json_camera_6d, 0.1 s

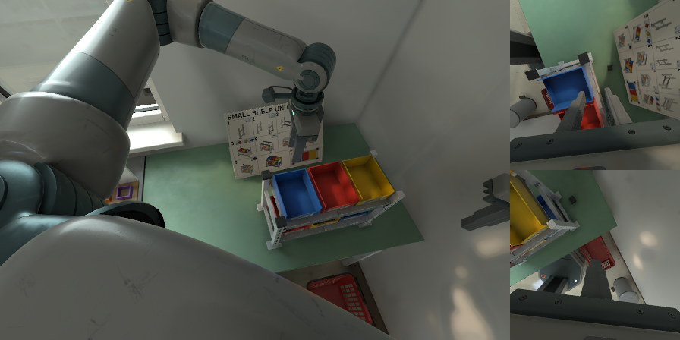R 525 132 533, 0 53 85, 90 38 -23, 0. L 114 -56 635, 0 53 85, -9 -84 53, 43. Base. Head 27 58. Camera 871, 0 -53 -85
{"right": {"position": [0.525, 0.132, 0.533], "rotation": [0.446, -0.761, 0.472, 0.895, 0.381, -0.231], "gripper": 0.000}, "left": {"position": [0.114, -0.056, 0.635], "rotation": [-0.996, 0.076, -0.043, -0.087, -0.844, 0.529], "gripper": 0.043}, "base": [0.000, 0.000, 0.000], "head": [0.467, 1.013]}

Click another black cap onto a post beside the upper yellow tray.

{"right": {"position": [0.525, 0.131, 0.533], "rotation": [0.446, -0.759, 0.474, 0.895, 0.381, -0.231], "gripper": 0.000}, "left": {"position": [0.108, -0.064, 0.697], "rotation": [-0.996, 0.076, -0.043, -0.087, -0.847, 0.524], "gripper": 0.043}, "base": [0.000, 0.000, 0.000], "head": [0.467, 1.013]}
